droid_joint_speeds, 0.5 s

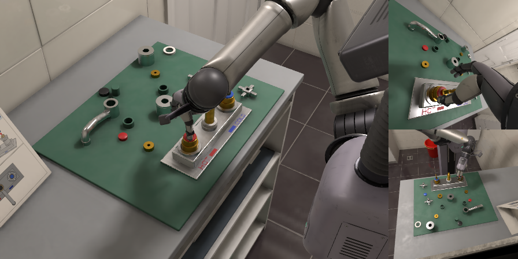R joints 145 34 52 124 -85 -87 121, 429 -115 110, 0 0 -100, 68 -74 0, 61, tips 12 3 105, 20 76 106, 5 76 105, -8 34 55. Torso joints 612. Camera 148 544 815, 26 -66 -71, -93 -37 1

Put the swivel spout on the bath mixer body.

[-0.36, -0.16, -0.10, -0.81, -0.17, 0.20, -0.46, 0.24, 0.000, 0.000, 0.000, 0.000, 0.000, 0.000, 0.000, 0.000, 0.000, 0.000, 0.000, 0.000, 0.001]
